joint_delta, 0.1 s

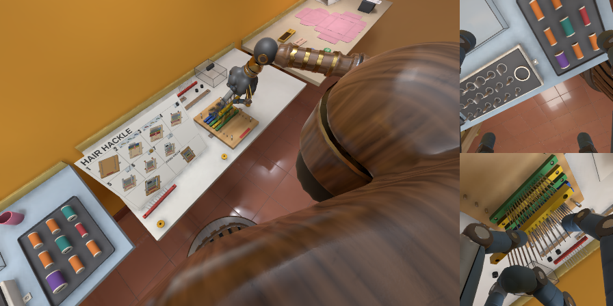R joints 87 80 -97 123 73 -62 18, 616 -401 168, 40 22 -89, 85 28 46, 0, tips 0 -30 178, 59 0 181, 0 -26 114, -59 0 181. L joints 104 91 -77 118 97 -101 135, 413 620 336, 0 0 -100, 50 -87 0, 195, tips 0 110 179, 110 0 179, 0 -110 179, -110 0 179. Torso joints 340. Base. Camera 88 -36 767, 40 -27 -88, -56 -83 0

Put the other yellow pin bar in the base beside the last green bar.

R560469461567399511562500t500500500i489500498m500500500r512500498 L498500499499499500500500 B500500500
